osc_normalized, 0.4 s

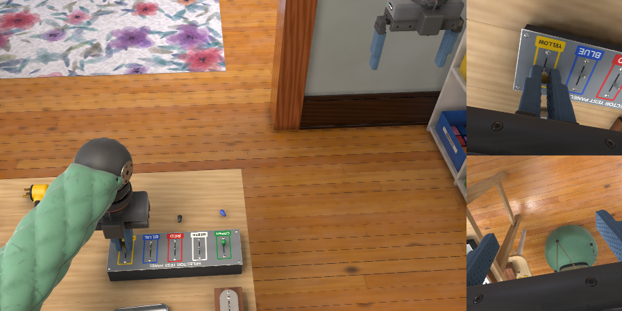R 858 82 322, 0 0 -100, 0 -100 0, 110. L 676 607 66, 0 0 -100, 0 -100 0, 8. Camera 145 448 830, 70 -5 -72, -7 -100 1

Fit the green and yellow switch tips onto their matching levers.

[-0.002, -0.001, 0.002, 0.000, 0.000, 0.000, -1.00, -0.006, 0.002, -0.011, 0.000, 0.000, 0.000, 1.00]
